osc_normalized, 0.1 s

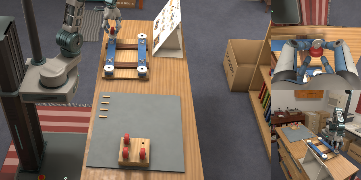R 347 456 117, 1 4 -100, 72 70 3, 55, tips 0 -37 157, 37 0 157, 0 37 157, -37 0 157. Base. Camera 496 -1451 1308, 0 75 -67, 100 2 2

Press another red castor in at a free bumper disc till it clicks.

[-0.001, -0.007, 0.076, 0.000, 0.000, 0.000, 0.28, 0.000, 0.000, 0.000, 0.000, 0.000, 0.000, 0.000, 0.000, 0.000, 0.000, 0.000, 0.000, 0.000, 0.000, 0.000]
